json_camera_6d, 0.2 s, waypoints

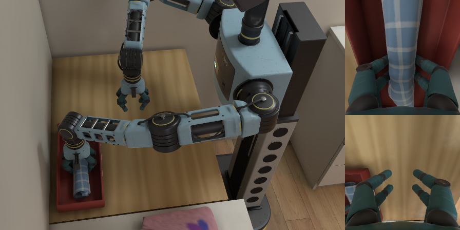R -144 -40 1492, -5 65 76, 99 -8 14, 42, tips 18 -29 131, 19 29 131, -19 30 131, -19 -29 131. L -319 175 1411, -5 64 76, -98 10 -15, 36, tips 19 26 130, 19 -26 131, -19 -26 131, -19 26 131. Base. Camera 1230, 5 -64 -76
{"right": {"position": [-0.144, -0.040, 1.492], "rotation": [-0.147, -0.759, 0.634, 0.988, -0.077, 0.136], "gripper": 0.042, "thumb": [0.018, -0.029, 0.131], "index": [0.019, 0.029, 0.131], "middle": [-0.019, 0.030, 0.131], "ring": [-0.019, -0.029, 0.131]}, "left": {"position": [-0.319, 0.175, 1.411], "rotation": [0.176, 0.758, -0.628, -0.983, 0.100, -0.154], "gripper": 0.036, "thumb": [0.019, 0.026, 0.130], "index": [0.019, -0.026, 0.131], "middle": [-0.019, -0.026, 0.131], "ring": [-0.019, 0.026, 0.131]}, "base": [0.000, 0.000, 0.000]}

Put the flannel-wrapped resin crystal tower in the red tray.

{"right": {"position": [-0.144, -0.040, 1.492], "rotation": [-0.146, -0.759, 0.634, 0.988, -0.078, 0.134], "gripper": 0.043, "thumb": [0.019, -0.029, 0.131], "index": [0.019, 0.029, 0.131], "middle": [-0.019, 0.030, 0.131], "ring": [-0.019, -0.030, 0.131]}, "left": {"position": [-0.319, 0.176, 1.411], "rotation": [0.176, 0.759, -0.627, -0.983, 0.097, -0.159], "gripper": 0.021, "thumb": [0.019, 0.017, 0.129], "index": [0.019, -0.014, 0.128], "middle": [-0.019, -0.015, 0.128], "ring": [-0.019, 0.016, 0.129]}, "base": [0.000, 0.000, 0.000]}
